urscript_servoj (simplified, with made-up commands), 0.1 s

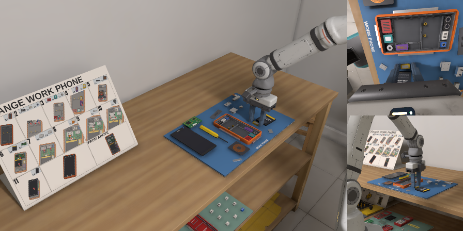R joints 13 20 113 0 47 -87, 517 -106 29, 0 0 -100, 96 -28 0, 33. Torso joints 347. Camera 306 948 775, 39 -72 -58, -88 -47 0
servoj([0.2289, 0.3556, 1.9739, 0.0014, 0.8148, -1.5202])
rq_move(180)
set_torso([0.347])

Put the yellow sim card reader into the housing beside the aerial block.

servoj([0.2280, 0.3620, 1.9785, 0.0012, 0.8043, -1.5303])
